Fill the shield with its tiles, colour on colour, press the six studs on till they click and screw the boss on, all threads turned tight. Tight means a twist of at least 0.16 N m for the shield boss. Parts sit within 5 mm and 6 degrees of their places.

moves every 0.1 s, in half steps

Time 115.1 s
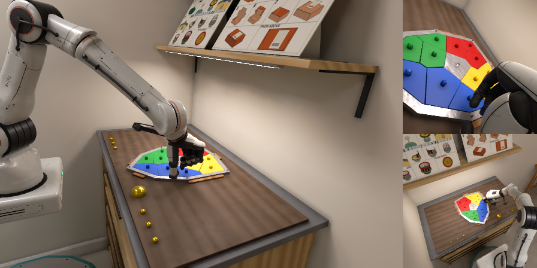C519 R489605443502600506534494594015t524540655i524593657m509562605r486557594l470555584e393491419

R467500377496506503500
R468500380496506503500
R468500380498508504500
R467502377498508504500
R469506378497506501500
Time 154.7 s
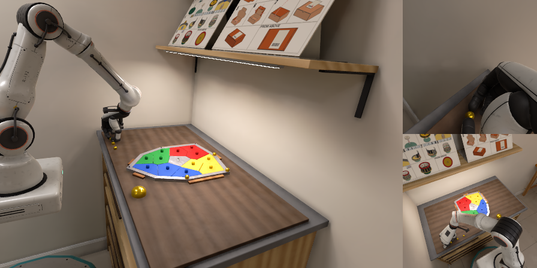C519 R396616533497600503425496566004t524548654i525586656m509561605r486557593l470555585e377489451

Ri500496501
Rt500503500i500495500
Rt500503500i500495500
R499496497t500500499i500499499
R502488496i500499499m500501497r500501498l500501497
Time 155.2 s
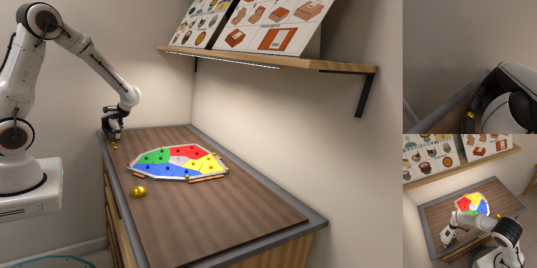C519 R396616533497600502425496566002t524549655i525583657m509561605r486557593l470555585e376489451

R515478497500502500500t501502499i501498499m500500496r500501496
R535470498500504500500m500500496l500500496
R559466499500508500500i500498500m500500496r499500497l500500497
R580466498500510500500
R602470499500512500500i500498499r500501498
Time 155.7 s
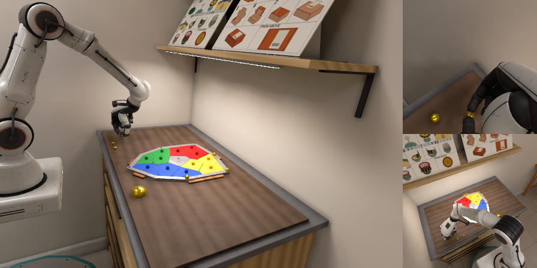C519 R411608533497600503429496570001t524550654i526582657m509562599r486558588l469556580e379489449

R615480499500514500500
R624490499500514500500
R623498498501514498500
R624500499499514497500
R622500500499514497500
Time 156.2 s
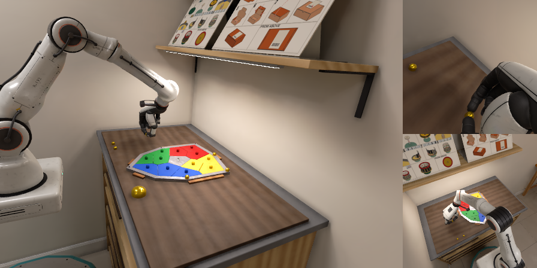C519 R445606533496600503439495579001t524550655i526582657m509562599r486559587l469556580e395497454

R622500500501514498500
R623500498501516498500
R622498500499516497500
R622498500500514496500
R623500501502514496500
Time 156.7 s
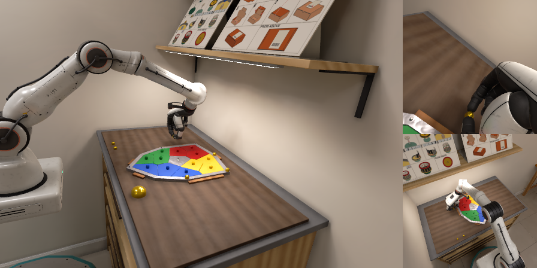C519 R478606533496600503450495587001t524550655i526582657m509562599r486559587l469556580e413512457

R619502501502514496500
R607506501502514496500
R585510501502512496500
R563514501
R543516500499504497500
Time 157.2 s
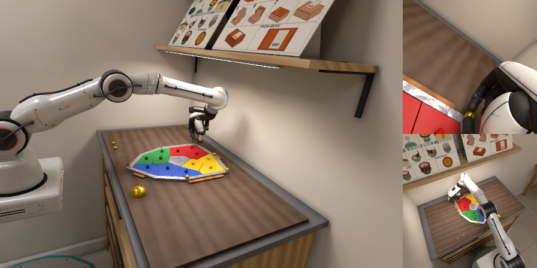C519 R503609533497600504459495591001t524550655i526582657m509562599r486559587l469556580e429534459

R520510501
R504502502502502496500
hold
hold
hold
hold
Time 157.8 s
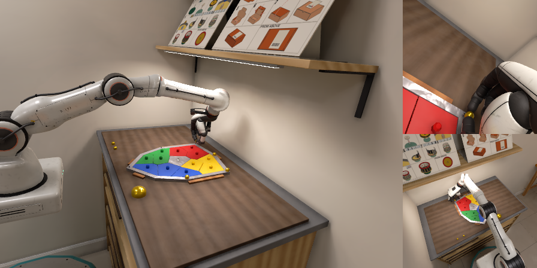C519 R504610534498600504460496592001t524550655i526582657m509562599r486559587l469556580e430537459

hold
R497496501
hold
hold
hold
R492500498
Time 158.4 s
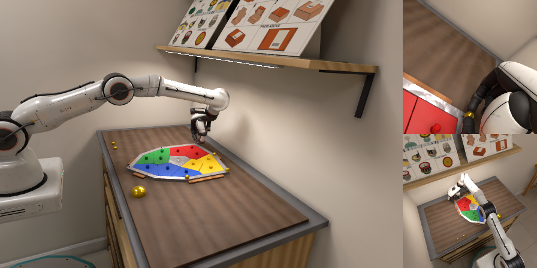C519 R504610534498600504460496592001t524550655i526582657m509562599r486559587l469556580e430537460

R486502497
R488502496
R495504497
R499506497
R499506497
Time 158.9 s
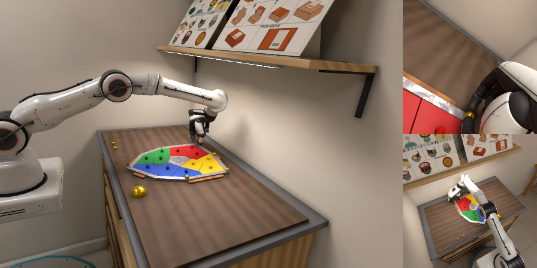C519 R503611534498600504460496592001t524550655i526582657m509562599r486559587l469556580e429534459

R498504499
R498504499
hold
hold
hold
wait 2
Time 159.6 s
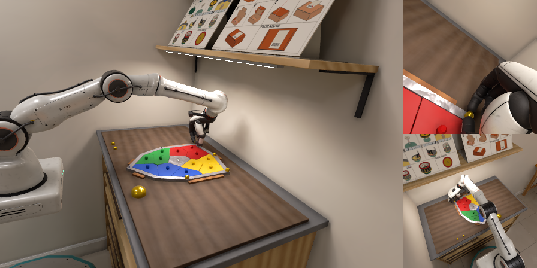C519 R503612534498600504460496592001t525550655i526582657m509562599r486559587l469556580e429535459

R497498496
hold
hold
hold
R499496497t500501500i500499500
Rt500500501i500499500
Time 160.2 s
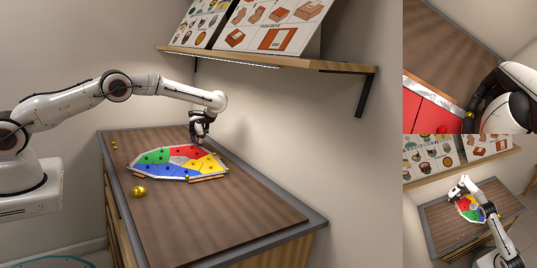C519 R502612534498600504460496592001t524550655i526582657m509562599r486559587l469556580e429534459

R499496497t500499500i500501500
R498494499t500498500i500502500
R500490500t500497499i500503499
R501484503
R499482502i499503500m500500503r500500503l500500502
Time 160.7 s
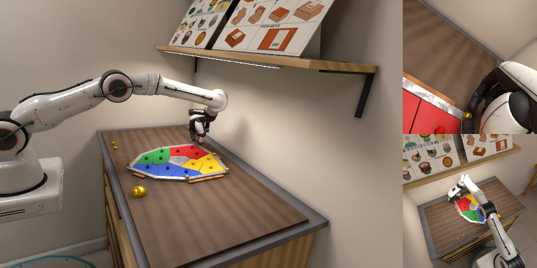C519 R503610534498600504460495592006t524547654i526585656m509562599r486559587l469556580e429535459

R498484499r500499504
R499490497m500500503r500498504l500500502
Rm500500503r500500503l501500502
Rm500500503r500500502l501500502
Rm500500503l501500502
